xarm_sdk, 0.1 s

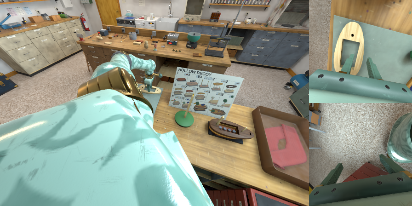R 15 -339 735, -37 -26 -89, 9 94 -32, 110. L 263 718 906, 0 0 -100, -60 -80 0, 39. Base. Head 69 48. Camera 60 75 1483, 24 62 -75, 93 -36 0
right.set_servo_cartesian([15.1, -339.4, 734.9, -160.5, -19.0, 167.8])
right.set_gripper_position(850)
left.set_servo_cartesian([263.0, 717.8, 905.8, 179.8, 0.2, -37.1])
left.set_gripper_position(299)
base.move(0.0, 0.0, 0.0)
head.move(69.2, 48.4)

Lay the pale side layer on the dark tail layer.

right.set_servo_cartesian([15.7, -340.2, 734.5, -160.6, -19.1, 167.8])
left.set_servo_cartesian([263.9, 716.6, 906.3, 179.8, 0.2, -37.1])
base.move(-14.0, 11.7, 0.0)
